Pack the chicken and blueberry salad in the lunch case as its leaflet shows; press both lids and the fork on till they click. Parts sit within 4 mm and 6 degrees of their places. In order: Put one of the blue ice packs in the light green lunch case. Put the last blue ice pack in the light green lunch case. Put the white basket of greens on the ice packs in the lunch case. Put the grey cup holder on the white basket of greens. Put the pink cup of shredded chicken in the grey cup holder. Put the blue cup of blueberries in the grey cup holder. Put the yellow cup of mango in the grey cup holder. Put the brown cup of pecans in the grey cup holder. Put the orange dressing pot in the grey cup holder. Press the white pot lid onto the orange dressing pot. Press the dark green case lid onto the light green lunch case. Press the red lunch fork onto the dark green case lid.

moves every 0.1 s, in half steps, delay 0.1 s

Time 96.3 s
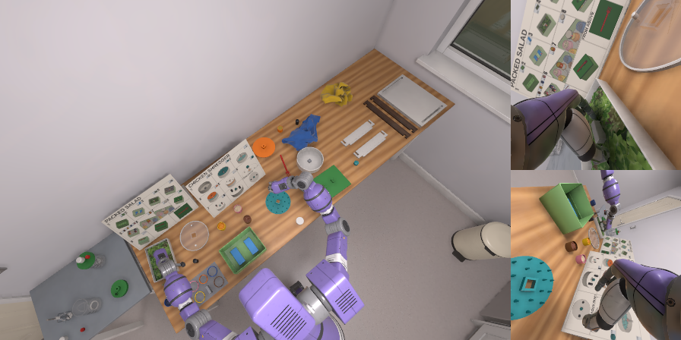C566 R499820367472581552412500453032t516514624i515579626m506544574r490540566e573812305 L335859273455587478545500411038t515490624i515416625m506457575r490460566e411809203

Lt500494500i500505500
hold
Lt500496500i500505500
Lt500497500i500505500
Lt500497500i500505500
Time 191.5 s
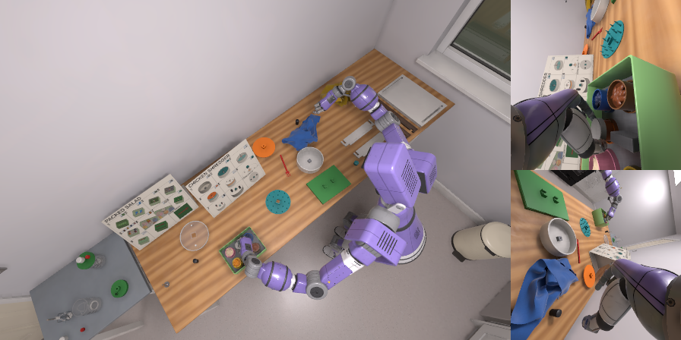C566 R565809482452581534442500418035t515512624i515581625m506544574r490540566e649790439 L449842289441580507488499401022t516478624i515426625m506455562r490456555e541810243

L500500500t500499500i499500500
L500500500t500501500i499499500
Lt500501500i500498500
L498498500t500501500i500499500
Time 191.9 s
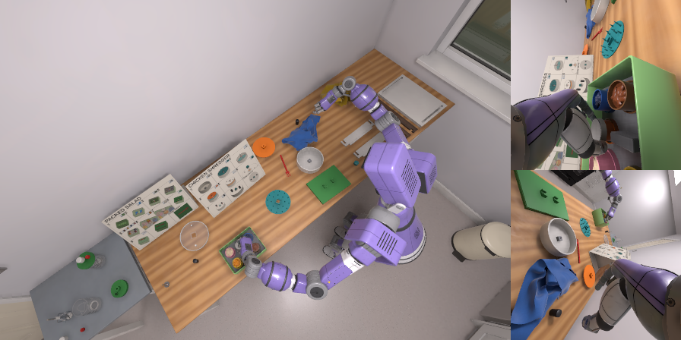C566 R565809482452581534442500418035t515512624i515581625m506544574r490540566e649790439 L449842289441580506487499401025t515480624i514424625m506455562r490456555e541810243

L500496500t500502500i500498500
Lt500509500i500493500m500501504r500502504
L500498500t500508500m500501506r500501505
Lt500505500i501497500m500500507r500501505
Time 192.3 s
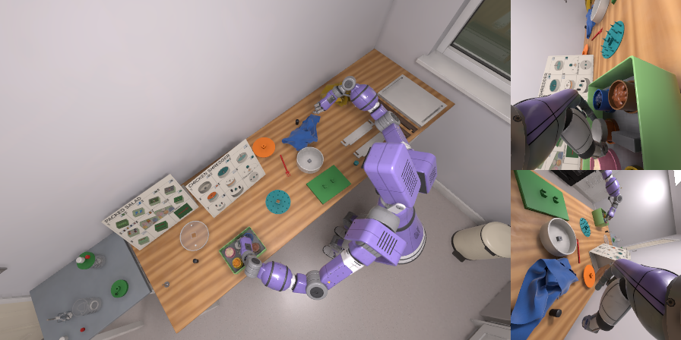C566 R565809482452581534442500418035t515512624i515581625m506544574r490540566e649790439 L449842289441580506487499401030t515483624i514420625m506456563r490457556e541809243

Li501501500m500500506r500501505
Lt500499500i500503500m500500506r500501505
R502504490500496500500i500499500 L500494500r500501504
R508510474500490500500t500506500i500495500m500500499 L500480500r500501503
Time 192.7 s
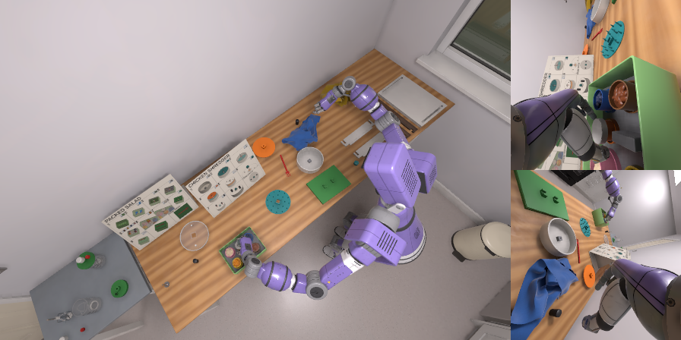C566 R565809482452581534442500418035t515512624i515581625m506544574r490540566e649790439 L449842289441580506487499401036t515488624i515418625m506456572r490459563e541809243

R514518454500484500500t500502500i500498500m499500500 L504460506502504500500
R519526438500478500500t500503500i500497500m499500500 L508442516502508500500
R521532424500472500500t500509499i501491499m500500498r500500498 L516436532500512500500
R523534414500468500500t500502500i500497500m501500500r500499500 L526444552500516498500
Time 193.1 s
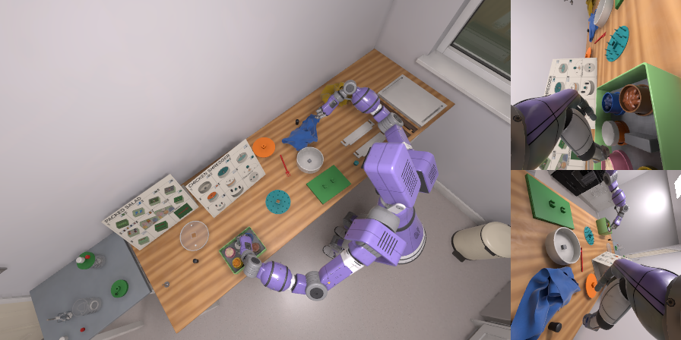C566 R567812472448581529452501412031t515515624i515578625m506543574r490540566e654793438 L450834291441580509485500401035t515487624i515419625m506456574r490460566e540807242

R525534410498466500500i500501500r500500501 L533454568500516498500
R525536408498464500500 L537464576500516500500
R525536408498464500500 L539474578500516500500
R525536406498466500500e532506490 L541482580502516498500
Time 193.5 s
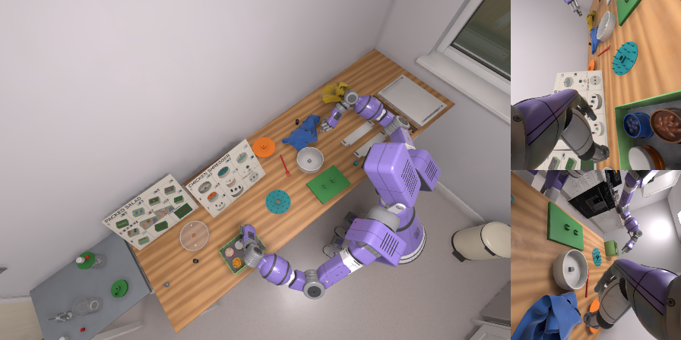C566 R572820453443581516474501403027t515518624i515576625m507543574r490540566e664797435 L456823305443581515474499403035t515487624i515419625m506456574r490460566e537805245

R523534408498466500500 L539486578502516500500
R523534408500466500500 L537492574502516500500
R523536408500466500500 L531496564500514498500
R523536412498466500500 L524498548500510498500
